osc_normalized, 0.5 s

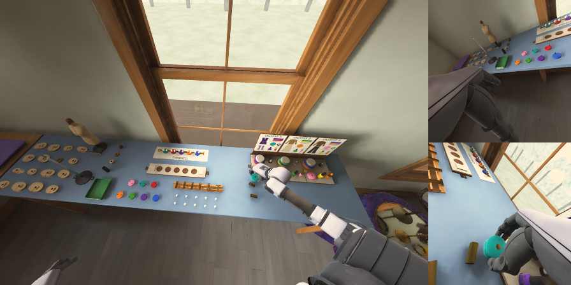R 352 -461 54, -1 0 -100, 100 -6 -1, 44, tips 14 16 124, 23 75 125, 5 75 126, -12 42 56, -28 40 51. L 430 400 239, 0 0 -100, -100 0 0, 96, tips 15 12 123, 26 -105 124, 5 -106 125, -16 -106 122, -40 -102 103. Base. Camera 219 -43 908, 47 -35 -81, -59 -81 0

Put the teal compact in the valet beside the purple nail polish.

[0.067, -0.335, -0.040, 0.006, 0.002, 0.058, 0.39, 0.000, 0.000, 0.000, 0.000, 0.000, 0.000, 0.000, 0.000, 0.000, 0.000, 0.000, 0.000, 0.000, 0.000, 0.000, 0.000, 0.000, 0.000, 0.000, 0.000, 0.000, -1.00, 0.000, 0.000, 0.000, 0.000, 0.000, 0.000, 0.000, 0.000, 0.000, 0.000, 0.000, 0.000, 0.000, 0.000, 0.000, 0.000, 0.000, 0.000]
